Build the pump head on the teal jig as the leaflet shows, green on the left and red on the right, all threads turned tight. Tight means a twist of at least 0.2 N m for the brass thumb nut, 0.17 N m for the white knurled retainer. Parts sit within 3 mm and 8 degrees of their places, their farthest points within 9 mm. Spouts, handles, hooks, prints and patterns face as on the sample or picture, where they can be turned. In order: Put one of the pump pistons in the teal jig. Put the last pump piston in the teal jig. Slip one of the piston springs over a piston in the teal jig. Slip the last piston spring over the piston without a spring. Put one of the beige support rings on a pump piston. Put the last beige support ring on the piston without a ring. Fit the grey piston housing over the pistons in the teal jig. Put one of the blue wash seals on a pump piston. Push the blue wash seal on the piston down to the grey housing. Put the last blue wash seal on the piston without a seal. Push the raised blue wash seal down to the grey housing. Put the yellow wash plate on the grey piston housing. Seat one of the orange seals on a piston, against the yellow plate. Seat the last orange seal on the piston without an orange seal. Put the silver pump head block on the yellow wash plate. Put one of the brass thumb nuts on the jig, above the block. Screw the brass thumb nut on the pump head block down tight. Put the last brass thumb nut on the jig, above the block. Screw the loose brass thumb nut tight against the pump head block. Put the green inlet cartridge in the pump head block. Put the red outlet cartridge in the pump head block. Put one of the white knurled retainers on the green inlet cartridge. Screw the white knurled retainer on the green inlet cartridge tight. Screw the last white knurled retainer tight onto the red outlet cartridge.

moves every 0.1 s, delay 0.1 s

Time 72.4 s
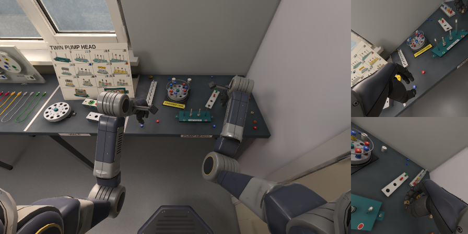C552 R562639383500600501524500597006t515535625i524556625m506556626r490541562l478540556e536617289 L465627348500600500486500401020t515471625i524436626m507436625r490459566l479461560e447630270 E500552

R456493503500493500500e485495499
R451494497500492500500e485498494
R449495488500492500500
R452495480500492500500
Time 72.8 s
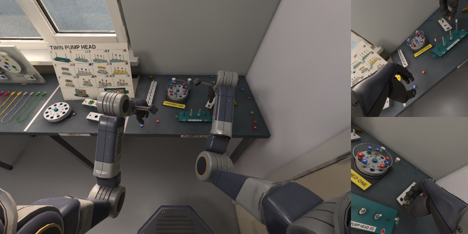C552 R541635384500600501513500599006t515535625i524556625m506556626r490541562l478540556e528616287 L466627348500600500486500401020t515471625i524436626m507436625r490459566l479461560e447630270 E500552

R458495477500493500500
R465496478500494500500
R477503485500496501500
R489509492500498501500
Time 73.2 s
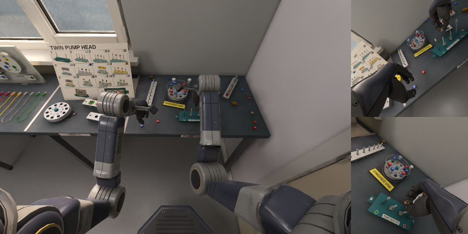C552 R525634376500600501504499600006t515535625i524556625m506556626r490541562l478540556e526619281 L466627348500600500486500401020t515471625i524436626m507436625r490459566l479461560e447631270 E500552

R497507497
R500502499i499497500m500497498r500500499l501501499
hold
hold
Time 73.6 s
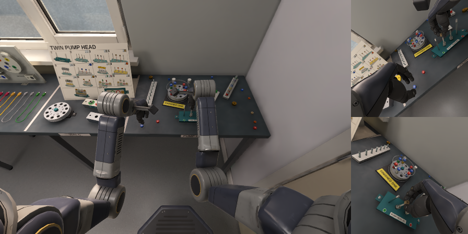C552 R522636374500600501502499600006t515535625i524557626m506556626r490541561l479540555e526620279 L466627348500600500486500401020t515471625i524436626m507436625r490459566l479461560e447630270 E500552

hold
hold
hold
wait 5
R501504498
